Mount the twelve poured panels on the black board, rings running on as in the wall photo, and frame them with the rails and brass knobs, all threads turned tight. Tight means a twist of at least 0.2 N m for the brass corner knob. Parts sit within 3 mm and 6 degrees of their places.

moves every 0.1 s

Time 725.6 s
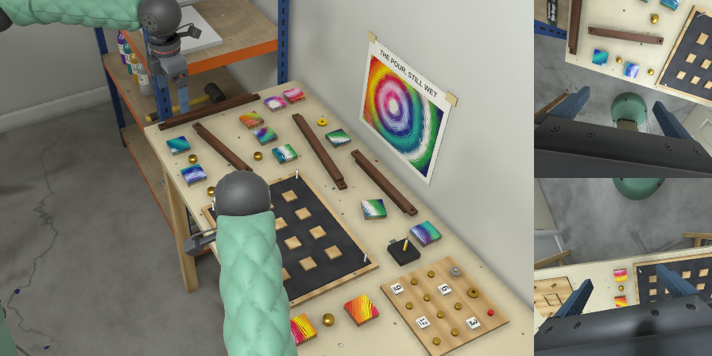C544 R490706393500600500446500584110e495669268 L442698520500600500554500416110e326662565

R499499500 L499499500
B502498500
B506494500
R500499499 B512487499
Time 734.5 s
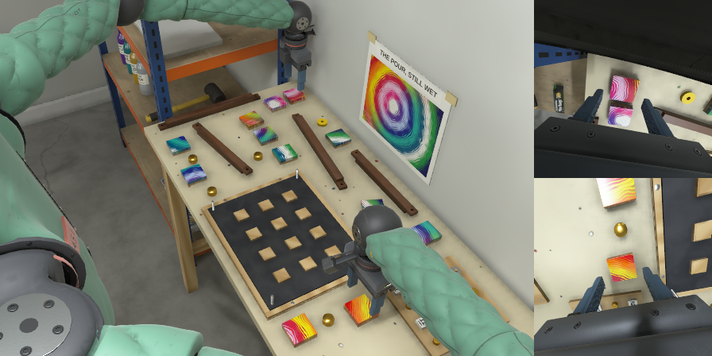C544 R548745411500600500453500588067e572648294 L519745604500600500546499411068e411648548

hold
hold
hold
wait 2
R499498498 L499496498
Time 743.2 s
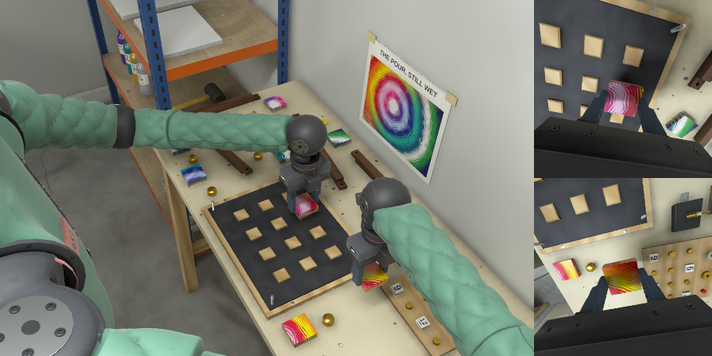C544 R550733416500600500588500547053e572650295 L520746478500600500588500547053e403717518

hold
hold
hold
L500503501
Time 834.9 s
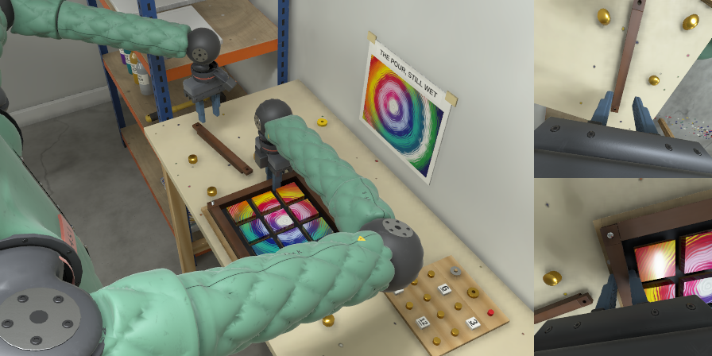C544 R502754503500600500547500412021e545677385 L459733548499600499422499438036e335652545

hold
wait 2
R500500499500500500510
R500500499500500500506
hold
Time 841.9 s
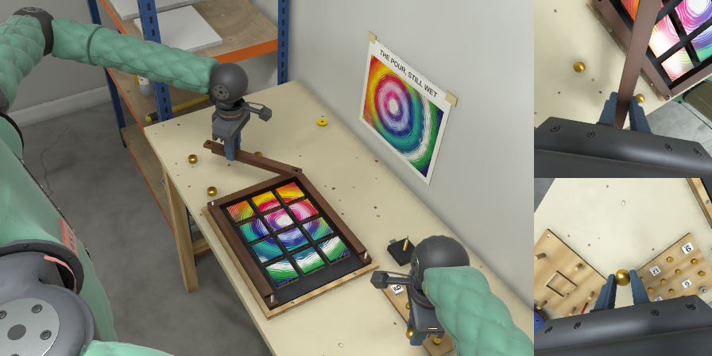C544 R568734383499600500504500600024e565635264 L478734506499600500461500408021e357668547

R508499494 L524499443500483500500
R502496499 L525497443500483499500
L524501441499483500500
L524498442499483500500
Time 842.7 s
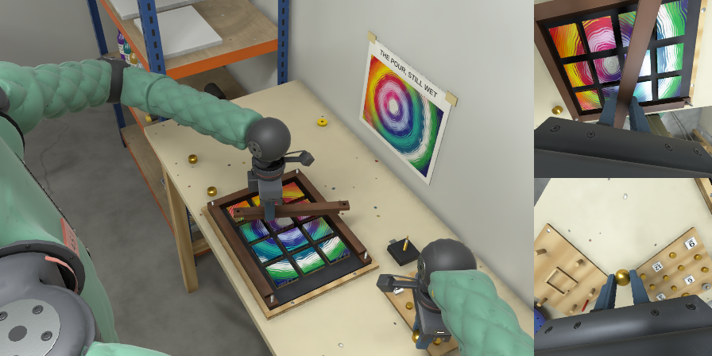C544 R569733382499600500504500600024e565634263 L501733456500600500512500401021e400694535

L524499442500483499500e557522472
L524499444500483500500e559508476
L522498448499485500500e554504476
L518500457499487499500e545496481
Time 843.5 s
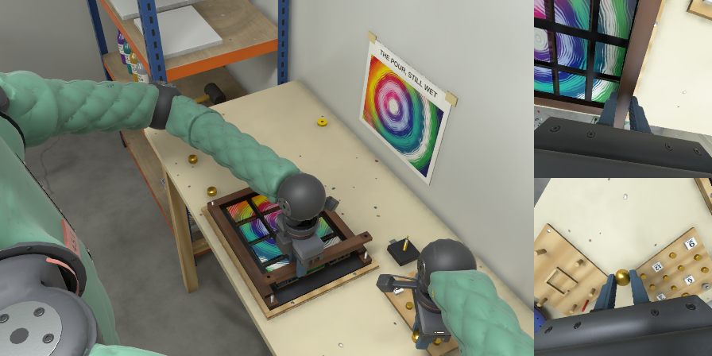C544 R569733382499600500504500600024e565634263 L515740426500600499546500411021e432701519

L499506500
L499504500
L499504500
L499503501
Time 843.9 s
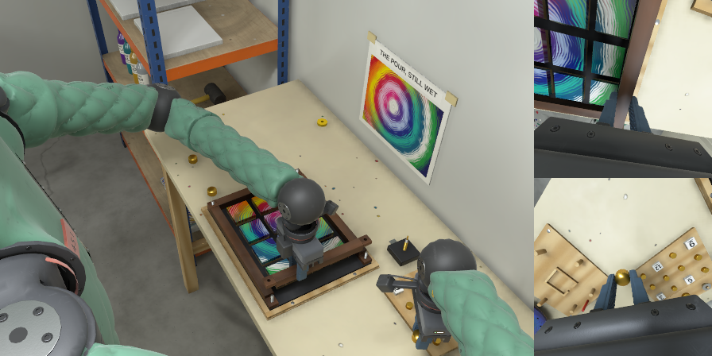C544 R569733381499600500504500600024e565634263 L515743426500600499546500411021e431702519

L498502501
L498501500
L498501500
L499500500
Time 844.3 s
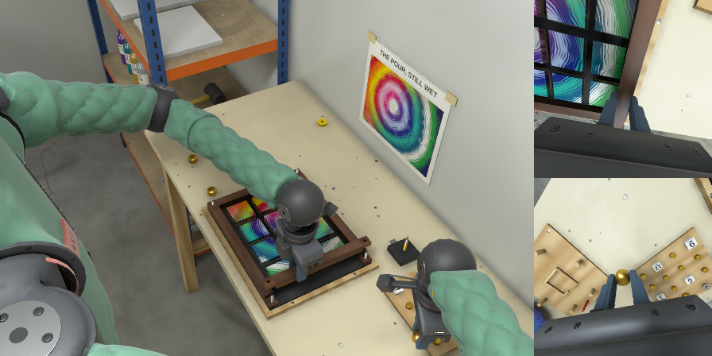C544 R569733381499600500504500600024e565634263 L514744426500600499546500411021e430703519

hold
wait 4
R498498501 L498499501
R497498501 L497499502
hold
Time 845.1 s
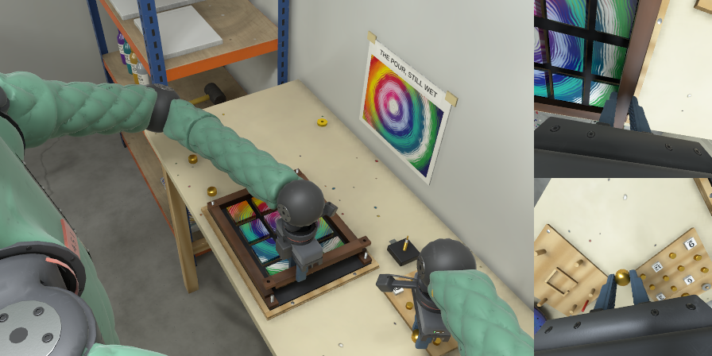C544 R569733382499600500504500600024e565634263 L514744426500600499546500411021e430703519

hold
R499498500
L500499499
L501502497
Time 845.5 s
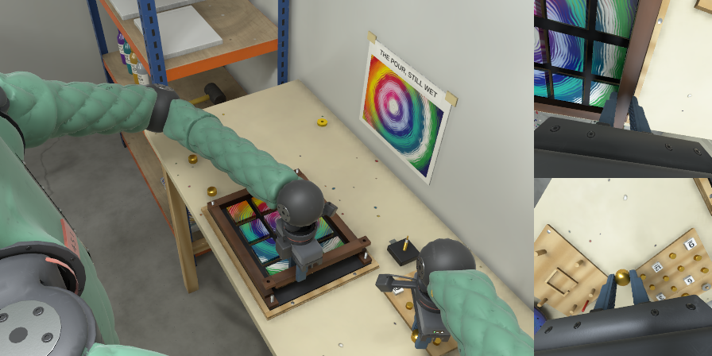C544 R569733382499600500504500600024e565634263 L515744426500600499546500411021e430703519

L502505494
L502507493500499500500
L502507494
L501507497
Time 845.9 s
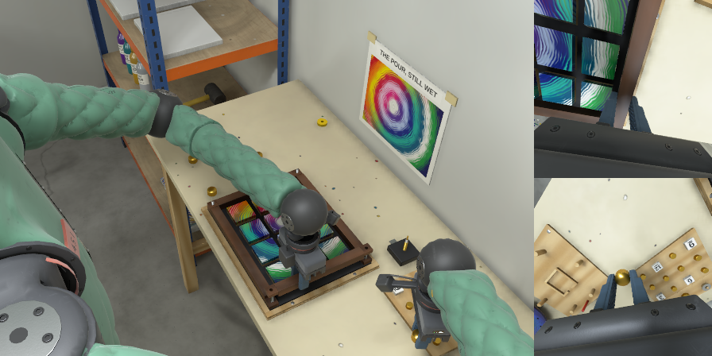C544 R569733382499600500504500600024e565634263 L516748423500600499547500411021e432705516

L500505499
L499504500
L498504500
L498504499501500499500
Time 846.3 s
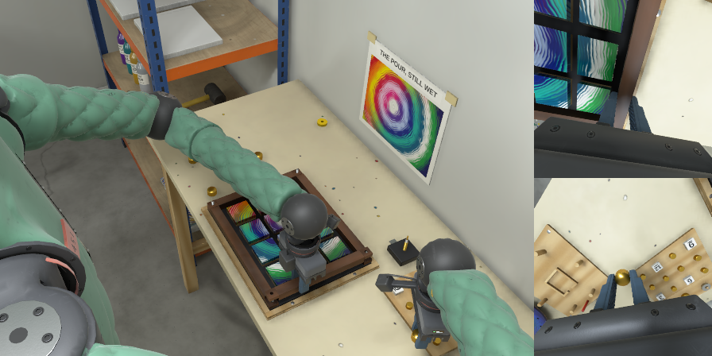C544 R569733382499600500504500600024e565634263 L516750423500600499547500412021e431706516

L498503498
L498503498500500500500
L498503499
L500502500
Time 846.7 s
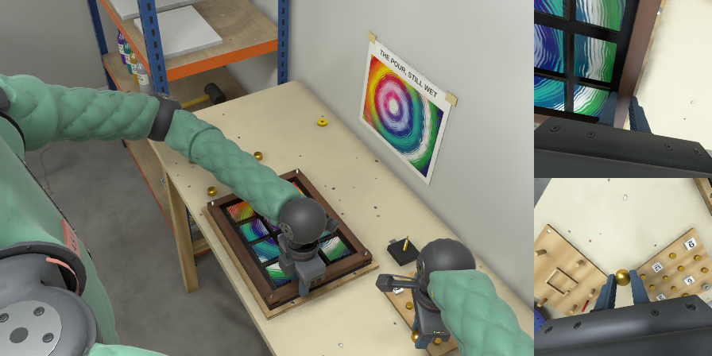C544 R569733382499600500504500600024e565634263 L516752422500600500547500412021e431707515

L502501501
L502502502
L501503501
L499504501
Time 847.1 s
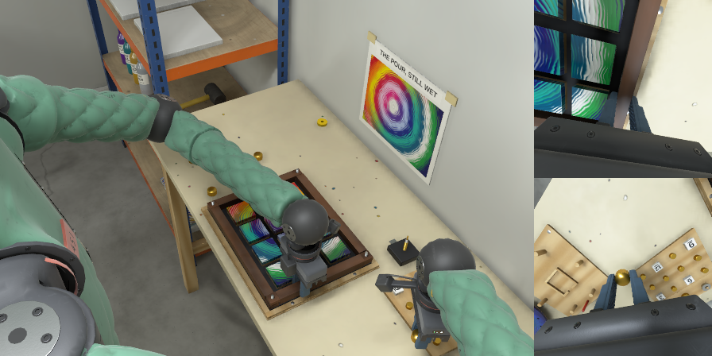C544 R569733382499600500504500600024e565634263 L517753423500600500547500412021e431708515

L497503501
hold
L497501500
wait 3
L497501500500500500510
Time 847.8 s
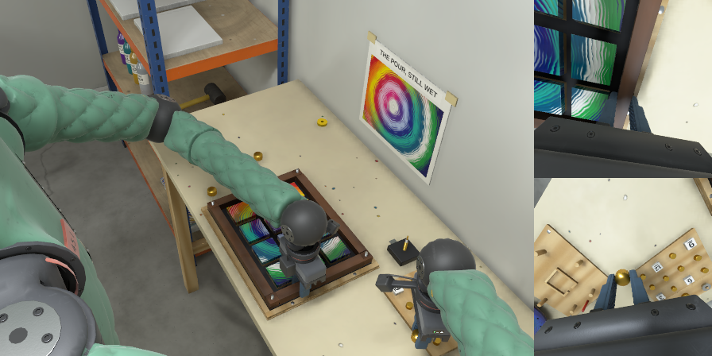C544 R569733382499600500504500600024e565634263 L516754423501600500547500412021e431708515

L498501500500500500506
hold
hold
hold
hold
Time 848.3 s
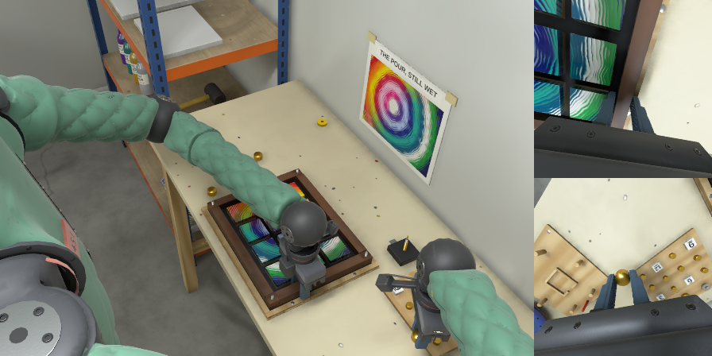C544 R569733382499600500504500600024e565634263 L516754423500600500547500412027e430708515

L498497500
L498487500e505494502
L498475501e508489504
L495464507e505486508
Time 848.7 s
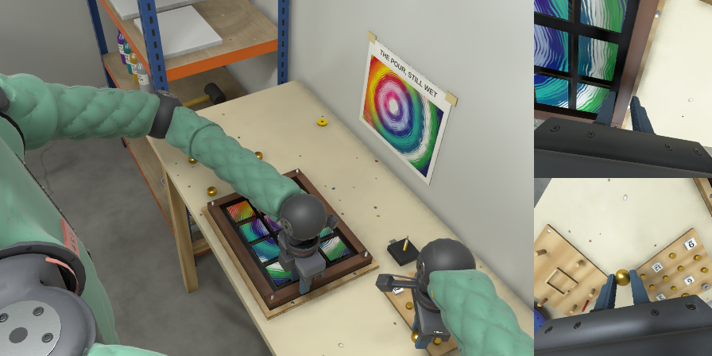C544 R569733382499600500504500600024e565634263 L516748423500600500547500412027e432706516

L490458514e498483514
L482463528e484481522
L474472540500500501511e469480528
L468485548e456481531
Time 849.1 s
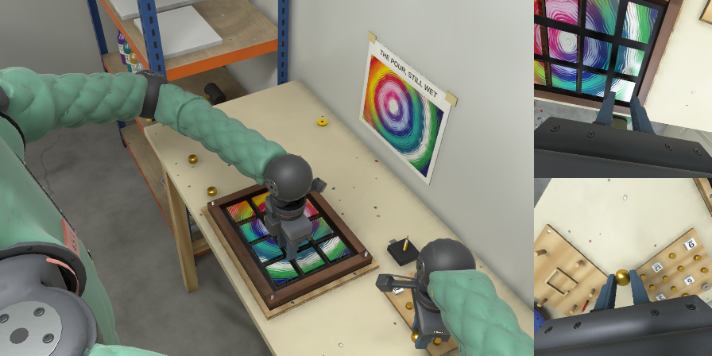C544 R569733382499600500504500600024e565634263 L507734436500600500547500412027e424698525

L465494553
L464499555500500500500
L465499554
L465499556
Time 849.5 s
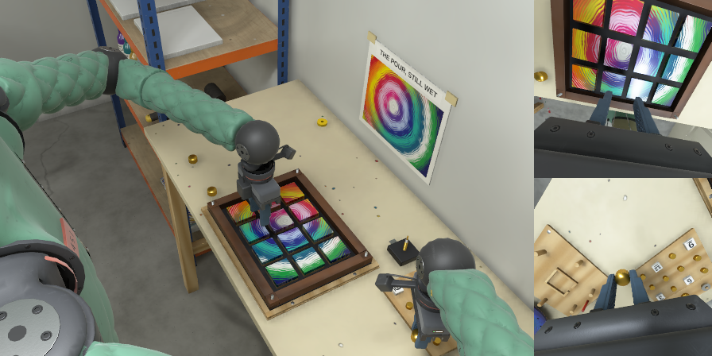C544 R569733382499600500504500600024e565634263 L492733460500600500547500412038e398689538

L464500555e439473520
L465499554e441470517
L465499555
L465499554
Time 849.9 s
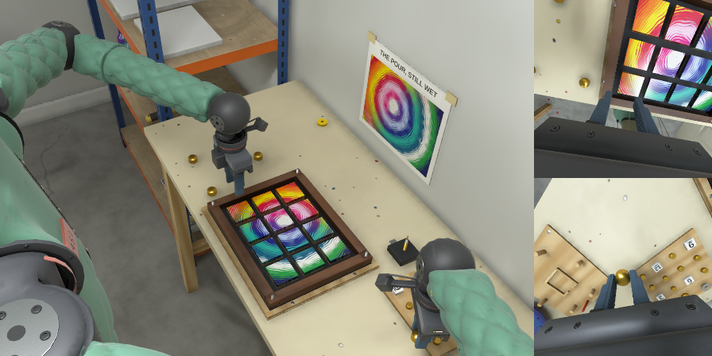C544 R569733382499600500504500600024e565634263 L477733484500600500547500412038e371676545

L464499556
L465499554
L464499555
L465499553
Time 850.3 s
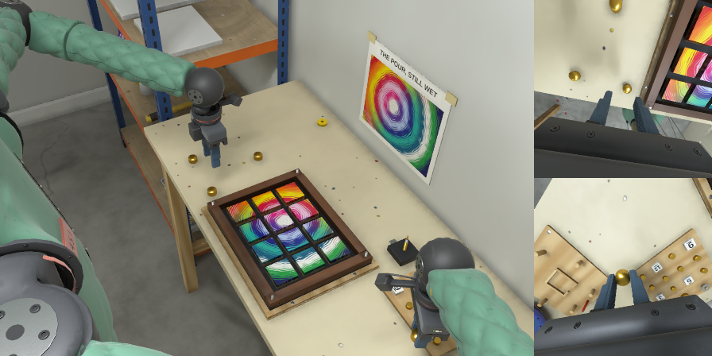C544 R569733382499600500504500600024e565634263 L462734508500600500547500412038e345662546

L465499554
L468501551
L471505544
L479513531
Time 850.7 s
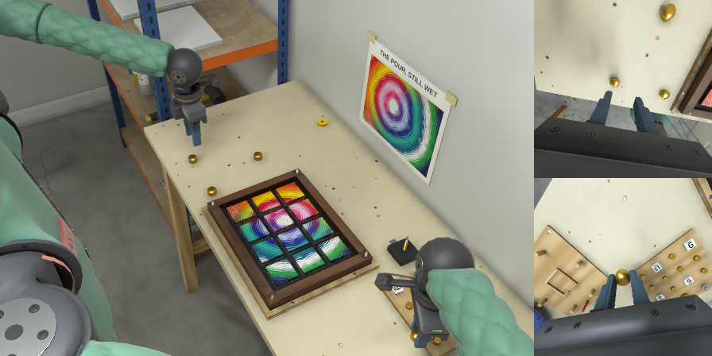C544 R568733382499600500504500600024e565634263 L449735528500600500547500412038e328649543

L487519519
L495520508
L499516501
L500512498
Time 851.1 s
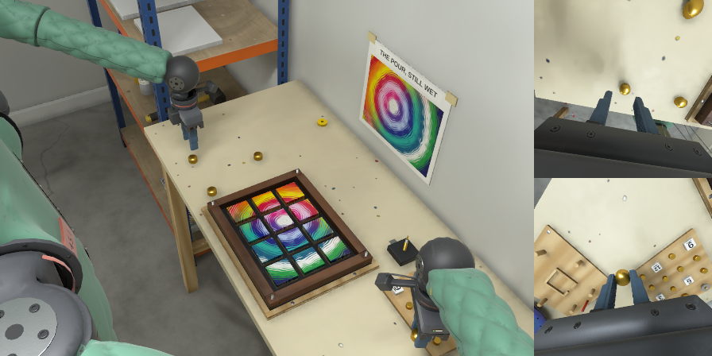C544 R569733382499600500504500600024e565634263 L447744532500600500547500412038e326650543

L499506498e509505502
L499501498
hold
hold
hold
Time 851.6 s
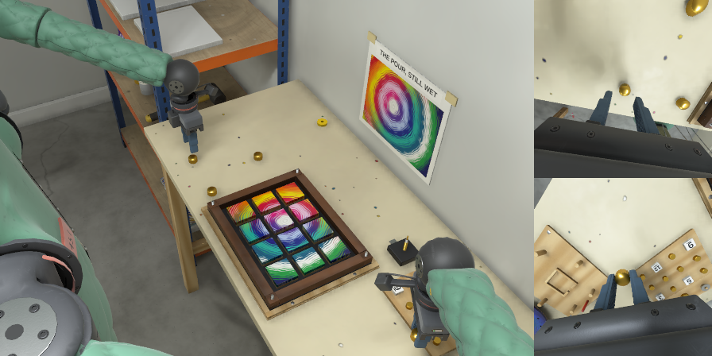C544 R569733382499600500504500600024e565634263 L447745532500600500547500412038e327650543

hold
hold
L501498498
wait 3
L501508497
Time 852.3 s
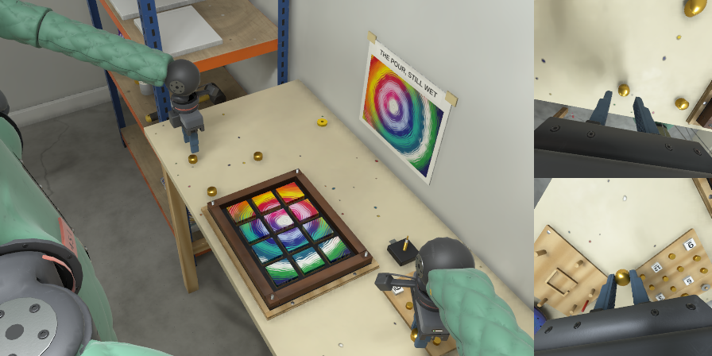C544 R569733382499600500504500600024e565634263 L447745532500600500547500412038e327650543

L502517495
L501520496
L500517498
L499513499
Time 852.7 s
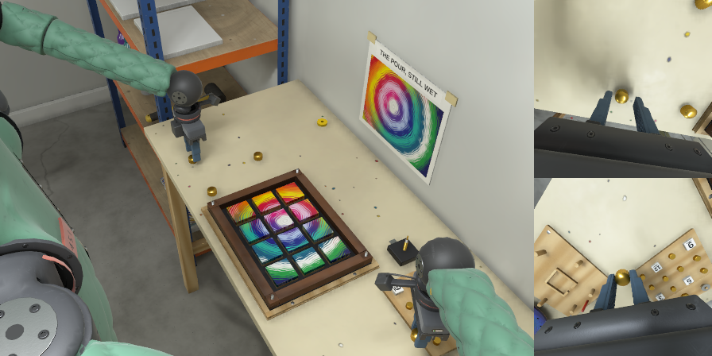C544 R569733382499600500504500600024e565634263 L448753531500600500547500412038e330654543

L499510499
L499506499
L500503499500500500462
L500501499
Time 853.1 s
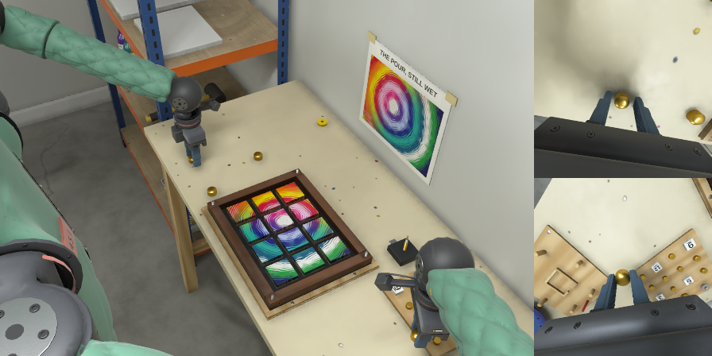C544 R568733382499600500504500600024e565634263 L448757531500600500547500412038e330655543

hold
hold
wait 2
L500497499
L500488499
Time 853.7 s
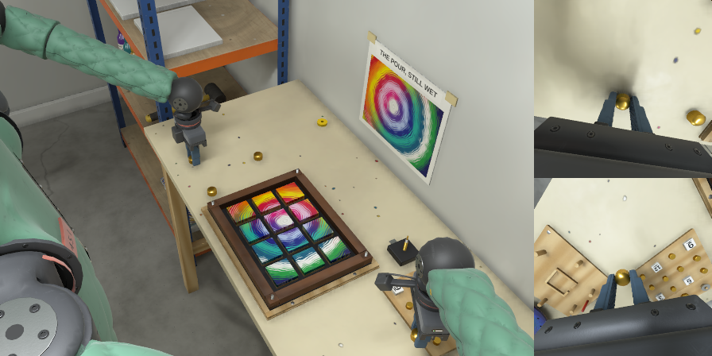C544 R569733382499600500504500600024e565634263 L448757531500600500547500412024e331655543

L500477498
L502465492
L506458483
L513455470
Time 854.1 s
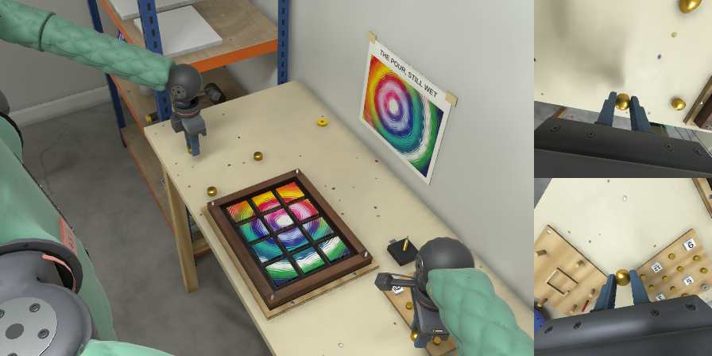C544 R568733382499600500504500600024e565634263 L449744528500600500547500412024e329652543

L519459458
L524468448e533516508
L526479442
L526489441
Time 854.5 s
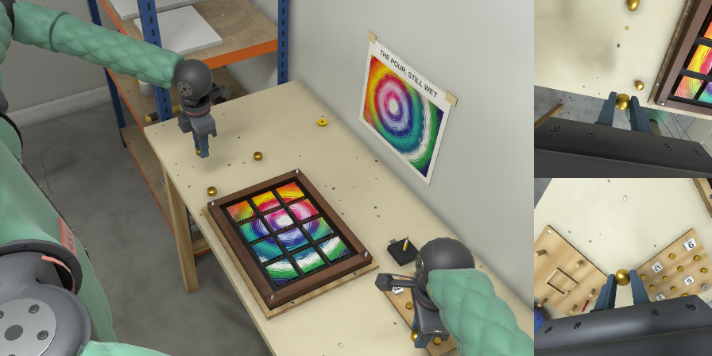C544 R569733382499600500504500600024e565634263 L459731507500600500547500412024e340657546

L525496440
L526498440
L526499440
L526499441e562535494
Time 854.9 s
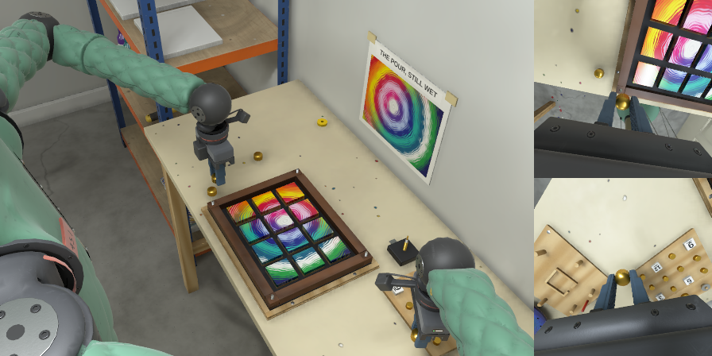C544 R569733382499600500504500600024e565634263 L471730481500600500547500412024e362673546

L525499441e563533491
L526498441e566533486
L526499440e568533481
L526498441e567530477
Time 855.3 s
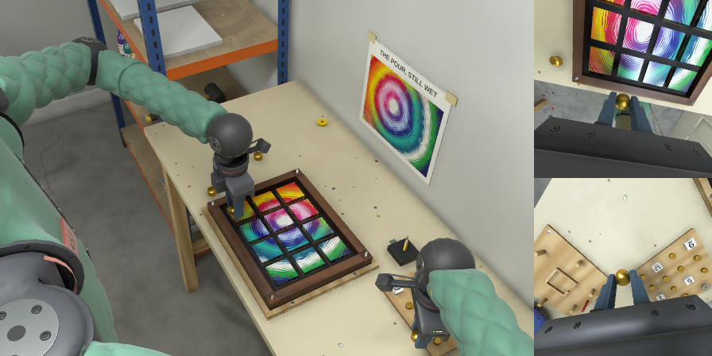C544 R569733382499600500504500600024e565634263 L482730456500600500547500412024e390686541

L526499440e567529473
L526499440e566527469
L525499443e565513472
L522499447e562499476
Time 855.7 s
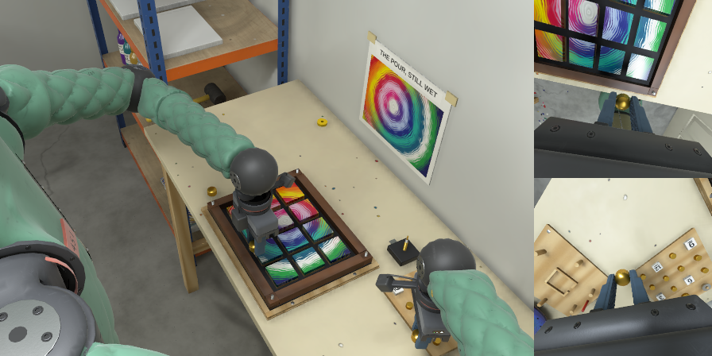C544 R569733382499600500504500600024e565634263 L494730430500600500547500412024e419696528

L519498454e553498477
L514499467e538495483
L507501480e526488493
L503503492e513489499
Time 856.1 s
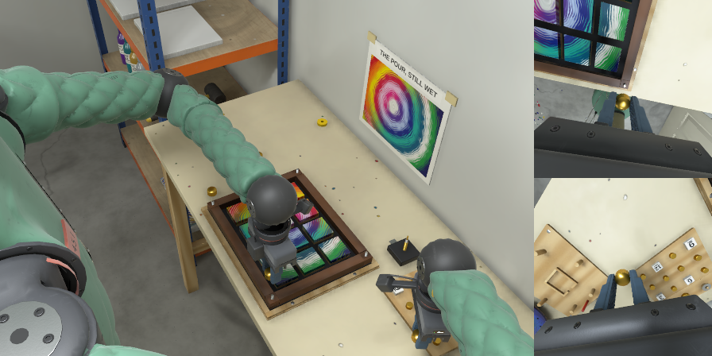C544 R569733382499600500504500600024e565634263 L501731415500600500547500412024e437693522

L499505498
L498505501
L498505500
L499505500
